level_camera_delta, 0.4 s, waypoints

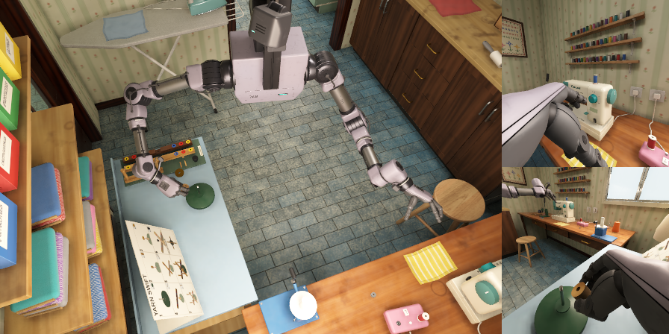R -332 1433 808, 44 85 30, 66 -7 -75, 22, tips 15 27 124, 22 63 125, 5 63 125, -12 43 56, -28 40 51. L 669 1279 577, 12 71 -69, -92 35 20, 96, tips 15 12 123, 26 -105 124, 5 -106 125, -16 -106 122, -40 -102 103. Base. Camera 1573, -1 84 54, 100 1 0

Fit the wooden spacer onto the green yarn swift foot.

R531477515531524467485t503528490i499485495m500486494r500500500l500499501 L500500500 B500500500
